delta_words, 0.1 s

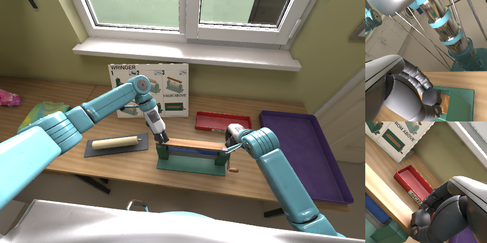R 190 568 303, 0 100 0, 0 0 100, 31, tips 15 21 124, 21 67 126, 4 66 126. L -100 568 331, 1 100 0, -63 1 78, 31, tips 15 -21 124, 21 -67 126, 4 -67 126. Base. Head 6 54. Camera 1495, 0 81 59, 100 0 0

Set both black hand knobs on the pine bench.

R up 2 near 1 ccw 3 close 17t501519496i499485496m500496497 L left 1 tipaway 0 close 16t500490498i500506498m500502498 B500500500
